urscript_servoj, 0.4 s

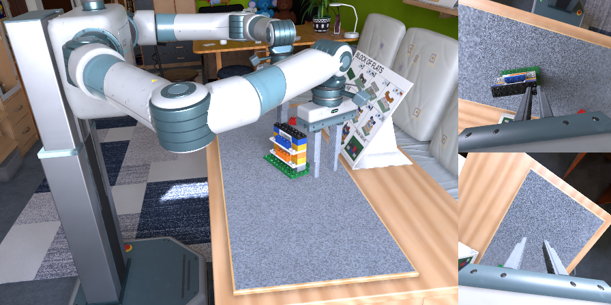R joints 84 60 -79 94 -92 96 -80, 610 -435 163, 0 0 -100, -91 -40 0, 43. L joints 86 4 -84 87 -94 95 -74, 578 -91 152, 0 0 -100, -40 92 0, 14. Torso joints 712. Base. Camera 359 -1202 630, 4 88 -47, 100 -8 -6
servoj([1.4680, 1.0477, -1.3765, 1.6473, -1.6119, 1.6764, -1.3950]) # right
rq_move(169) # right
servoj([1.5064, 0.0762, -1.4683, 1.5238, -1.6445, 1.6615, -1.2914]) # left
rq_move(227) # left
set_torso([0.712])
set_base([0.000, 0.000, 0.0000])

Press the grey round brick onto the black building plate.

servoj([1.4698, 1.0490, -1.3757, 1.6510, -1.6112, 1.6781, -1.3927]) # right
servoj([1.5089, 0.0783, -1.4679, 1.5296, -1.6409, 1.6643, -1.2870]) # left
rq_move(201) # left
set_base([0.000, 0.000, 0.0002])
